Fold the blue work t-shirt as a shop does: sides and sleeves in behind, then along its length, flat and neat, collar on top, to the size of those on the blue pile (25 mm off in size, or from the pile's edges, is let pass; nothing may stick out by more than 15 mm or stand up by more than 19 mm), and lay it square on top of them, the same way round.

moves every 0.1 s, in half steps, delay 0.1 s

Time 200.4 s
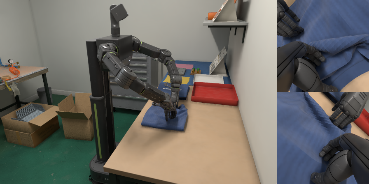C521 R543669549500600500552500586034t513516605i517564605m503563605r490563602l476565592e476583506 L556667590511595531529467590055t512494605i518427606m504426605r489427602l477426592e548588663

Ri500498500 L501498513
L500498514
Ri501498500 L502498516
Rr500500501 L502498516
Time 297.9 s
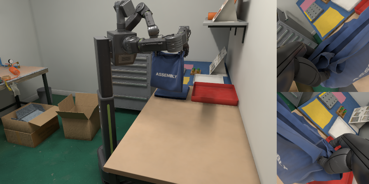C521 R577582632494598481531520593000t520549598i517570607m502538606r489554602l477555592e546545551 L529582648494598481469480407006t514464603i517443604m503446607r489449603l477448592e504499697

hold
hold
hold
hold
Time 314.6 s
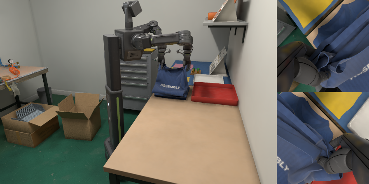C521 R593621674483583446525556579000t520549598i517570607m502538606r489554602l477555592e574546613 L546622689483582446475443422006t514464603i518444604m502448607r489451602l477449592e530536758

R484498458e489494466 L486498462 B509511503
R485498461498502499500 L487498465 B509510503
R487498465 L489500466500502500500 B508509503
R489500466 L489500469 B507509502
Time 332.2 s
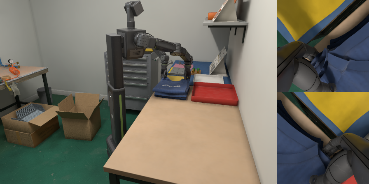C521 R605656710476562425518579559043t512512604i518567605m504568606r489567602l477568592e571577677 L557656725477562425482421441043t513488604i518433605m503433605r489433602l477431592e519572793

R503492521504500498500m500499500 L505494522506500499500
R503492521504500498500 L505492522506500499500
R501492520504500498500 L505492522
R502492518506500499500 L503492521504500498500
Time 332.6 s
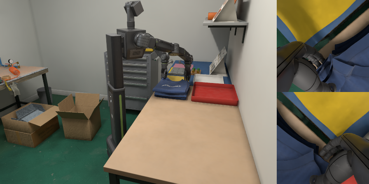C521 R606655715477564427519577561043t512511604i518567605m504567605r489567602l477568592e568578682 L558655729477564426481423439043t513488604i518433605m503433605r489433602l477431592e518571794

R502492516 L502494518504500498500
R499492509
L501498506
hold
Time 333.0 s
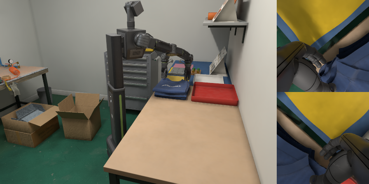C521 R607654718477566428520576563043t512511604i518567605m504567605r489567602l477568592e564580688 L559654732478566428481424437043t513488604i518433605m503433605r489433602l477431592e517569796

R495498497
hold
hold
R496496495501500498500
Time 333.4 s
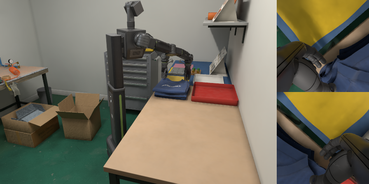C521 R607654718477566428520575563043t512511604i518567605m504567605r489567602l477568592e563580689 L559654733478566428480425437043t513488604i518433605m503433605r489433602l477431592e517569796

hold
hold
R494498494
hold
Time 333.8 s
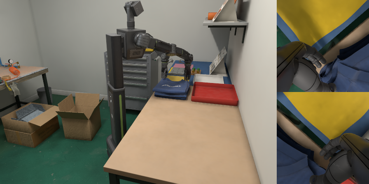C521 R607654718477566428520575563042t512511604i518567605m504567605r489567602l477568592e564580687 L559654733478566428480425437043t513488604i518433605m503433605r489433602l477431592e517569796

hold
hold
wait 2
R495492497 L497492498
R494486494 L497486498
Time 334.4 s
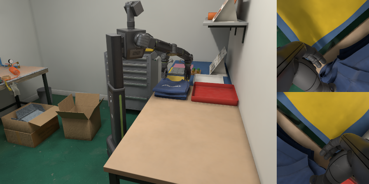C521 R607654718478566428520575563042t512511604i518567605m504567605r489567602l477568592e565579686 L559654733478566428480425437043t513488604i518433605m503433605r489433602l477431592e517569796

R494480494 L498478499
R492476490503500499500 L498474499
R492474487 L498472496e504480501
R492472483503500499500 L497472498
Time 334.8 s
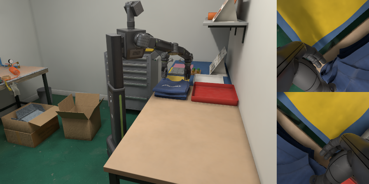C521 R607652718478566428520575563042t512511604i518567605m504567605r489567602l477568592e568576683 L559652733478566428480425437043t513488604i518433605m503433605r489433602l477431592e517568797

R490470479503500499500 L498472496
R488466478503500499500 L497472498
R486464474506500499500 L497472498
R485464471 L497472498
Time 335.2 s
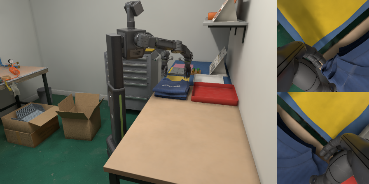C521 R606648715478567429520574564042t512511604i518567605m504567605r489567602l477568592e574571674 L559647733478566428480425437043t513488604i518433605m503433605r489433602l477431592e517564797

R485462468506500499500e524458446 L496474495
R483460465506500499500e521450449 L497476493
R480460458506502499500 L496480488
R478460450506502499500 L492482483500502500500
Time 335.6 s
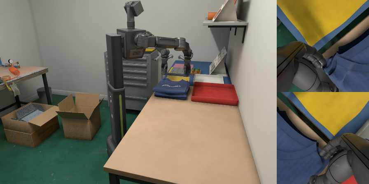C521 R604642711479570431521572567042t512511604i518567605m504567605r489567602l477568592e579563664 L559643732478566428480425437043t513488604i518433605m503433605r489433602l477431592e517562798

R474460442506502499500 L490482475
R472460434506502499500 L489484469
R470460430506502499500 L487486465
R470462430507502500500 L486488462500502500500
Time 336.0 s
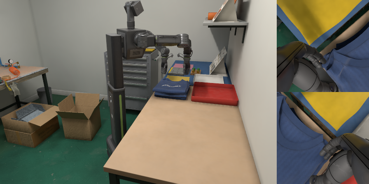C521 R600636702480572434522569569042t512511604i518567605m504567605r489567602l477568592e581556651 L558640729478566428480425437043t513488604i518433605m503433605r489433602l477431592e518561797

R470464430507502500500 L486490462
R472466434e491470420 L485490464
R473470439506502499500e488472430 L486492467500502500500
R475474447 L487494472
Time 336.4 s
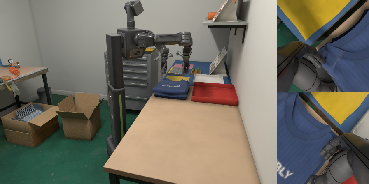C521 R596630691480575437524566572042t512511604i518567605m504567605r489567602l477568592e581550636 L556639723477566428480425437043t513488604i518433605m503433605r489433602l477431592e520560795

R483482465 L492496483
R489490481 L495498489
hold
hold
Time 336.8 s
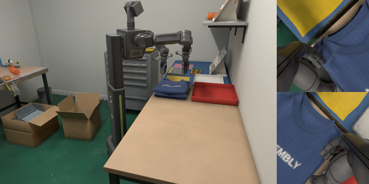C521 R593627684480577439524564573042t512511604i518567605m504567605r489567602l477568592e579547628 L554638719477566429479425437043t513488604i518433605m503433605r489433602l477431592e521561793

hold
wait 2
R499498502
L496498502
hold
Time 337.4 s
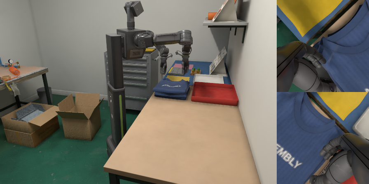C521 R592627684480576439524565572042t512511604i518567605m504567605r489567602l477568592e579547628 L554638719477566429479425437043t513488604i518433605m503433605r489433602l477431592e522561793

hold
L497500501
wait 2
R492496487503500499500
R485492476507498497500
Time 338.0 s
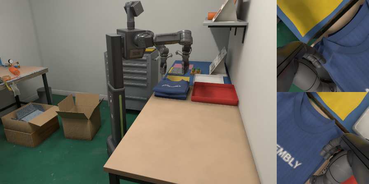C521 R593627684480576439524565572042t512511604i518567605m504567605r489567602l477568592e579547628 L554638719477566429479425437043t513488604i518433605m503433605r489433602l477431592e521561794

R476488463509498497500
R471486452511498495500
R467486445512496496500
R465486441512496496500
